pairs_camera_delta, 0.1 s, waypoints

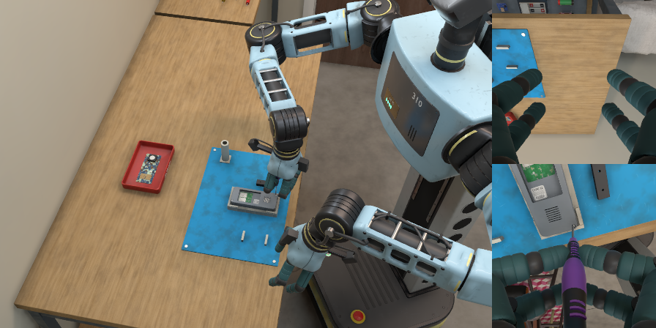R 90 52 1304, 1 61 79, 45 -71 54, 3, tips 18 -10 107, 19 9 107, -19 5 109, -19 -5 109. L 77 200 1060, -34 53 78, -19 77 -61, 58, tips 19 37 131, 19 -36 131, -19 -37 131, -19 36 131. Base. Camera 1135, 0 -62 -79

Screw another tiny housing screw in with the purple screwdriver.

R: position x=-9 y=+8 z=-3 rotation rx=+0.0 ry=+25.1 rz=+31.2 grip=-3 thumb thumb_x=+0 thumb_y=+9 thumb_z=-8 index index_x=+8 index_y=-15 index_z=-13 middle middle_x=+0 middle_y=-17 middle_z=-17 ring ring_x=+0 ring_y=+17 ring_z=-17 | L: position x=-1 y=+0 z=+0 grip=-1 thumb thumb_x=+0 thumb_y=+0 thumb_z=+0 index index_x=+0 index_y=+0 index_z=+0 middle middle_x=+0 middle_y=+0 middle_z=+0 ring ring_x=+0 ring_y=+0 ring_z=+0 | base forward=+0 left=+0 turn_left=+0.0
